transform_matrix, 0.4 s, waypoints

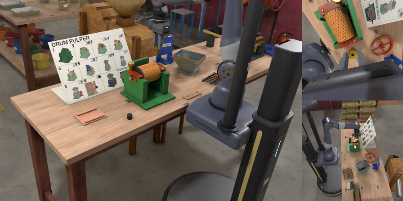R 436 101 241, -1 -1 -100, 100 -9 -1, 29. Base. Camera -574 1117 775, 61 -60 -51, -68 -74 6
matrix: 0.090 0.996 -0.011 0.436 0.996 -0.090 -0.008 0.101 -0.009 -0.010 -1.000 0.241; gripper: 0.029
base: 0.000 0.000 0.000

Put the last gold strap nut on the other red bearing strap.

matrix: 0.016 1.000 -0.004 0.448 1.000 -0.016 -0.006 0.111 -0.006 -0.004 -1.000 0.215; gripper: 0.000
